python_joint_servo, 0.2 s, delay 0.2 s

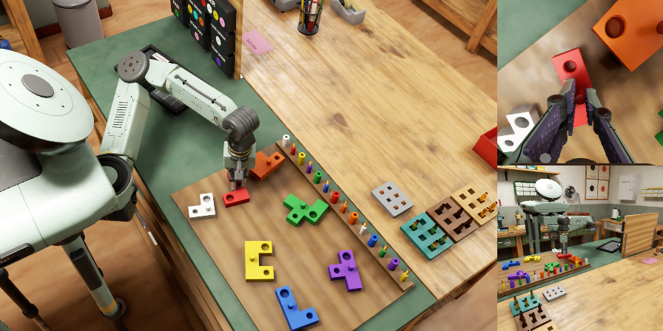R joints -55 110 68 126 -119 -95 -132, 562 -84 950, 0 0 -100, 83 -55 0, 12. Torso joints 593. Base. Camera 130 -726 2079, 35 48 -81, 84 -54 4
arm.servo_j([-0.960, 1.911, 1.182, 2.192, -2.075, -1.663, -2.311])
arm.gripper.move(0.012)
torso.move(0.593)
base.move(0.000, 0.000, 0.000)

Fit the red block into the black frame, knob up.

arm.servo_j([-1.122, 1.840, 1.072, 2.172, -2.088, -1.797, -1.872])
arm.gripper.move(0.008)
torso.move(0.592)
